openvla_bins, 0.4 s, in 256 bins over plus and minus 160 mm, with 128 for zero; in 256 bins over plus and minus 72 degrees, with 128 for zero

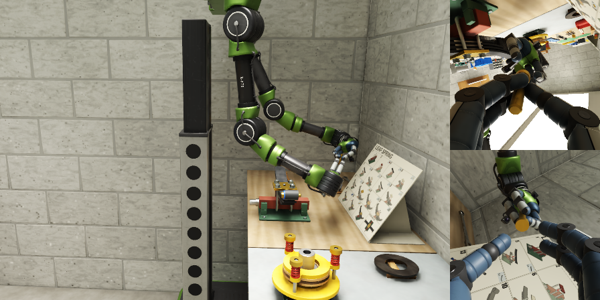R 457 72 1477, 46 -46 76, 19 -79 -59, 30, tips 0 -24 146, 12 23 146, -12 23 147. L 501 33 1544, -48 46 -75, 78 -17 -60, 0, tips 0 7 144, 12 -5 146, -12 -9 146. Base. Camera 1435, 1 -97 -23

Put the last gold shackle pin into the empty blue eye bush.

128 128 129 128 127 128 60 128 128 128 128 128 128 128 128 128 128 128 128 128 128 128 0 128 128 128 128 128 128 128 128 128 128 128 128
